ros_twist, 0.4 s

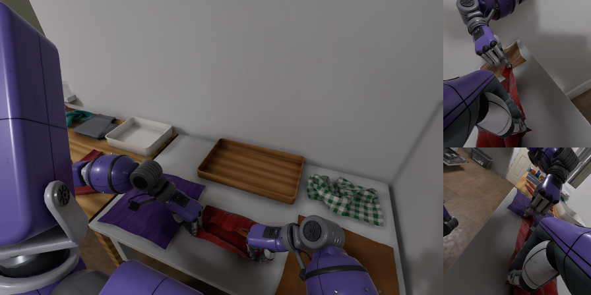R 391 -237 842, 0 14 -99, 4 99 14, 0, tips 15 36 124, 17 47 124, 6 45 63, -10 44 55. L 392 -42 842, 0 -14 -99, -5 99 -14, 0, tips 15 -40 125, 18 -52 126, 7 -45 63, -10 -43 56. Base. Camera 72 -302 1468, 71 34 -61, 41 -91 -3

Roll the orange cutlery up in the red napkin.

right_twist: {linear: {x: 0.069, y: -0.009, z: 0.032}, angular: {x: 0.11, y: 0.04, z: 0.05}}
right_gripper: {position: 0.000}
right_thumb: {thumb_x: 0.000, thumb_y: 0.000, thumb_z: 0.000}
right_index: {index_x: 0.000, index_y: 0.000, index_z: 0.000}
right_middle: {middle_x: 0.000, middle_y: 0.000, middle_z: 0.000}
right_ring: {ring_x: 0.000, ring_y: 0.000, ring_z: 0.000}
left_twist: {linear: {x: 0.065, y: 0.006, z: 0.031}, angular: {x: -0.12, y: 0.05, z: -0.07}}
left_gripper: {position: 0.000}
left_thumb: {thumb_x: 0.000, thumb_y: 0.000, thumb_z: 0.000}
left_index: {index_x: 0.000, index_y: 0.000, index_z: 0.000}
left_middle: {middle_x: 0.000, middle_y: 0.000, middle_z: 0.000}
left_ring: {ring_x: 0.000, ring_y: 0.000, ring_z: 0.000}
cmd_vel: {linear: {x: 0.000, y: 0.000}, angular: {z: 0.000}}
